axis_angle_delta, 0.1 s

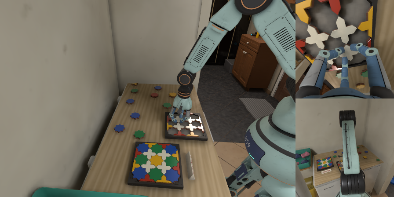R 406 -140 40, 2 -2 -100, 71 -70 3, 22, tips 0 -8 146, 21 12 147, -21 12 146. Base. Camera 513 549 591, 8 -85 -52, -100 -8 -1

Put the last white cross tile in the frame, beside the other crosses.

gripper: 2.7; thumb: 0.0 -0.3 0.0; index: 0.3 0.2 0.0; middle: -0.3 0.2 0.0
base: 0.0 0.0 0.0
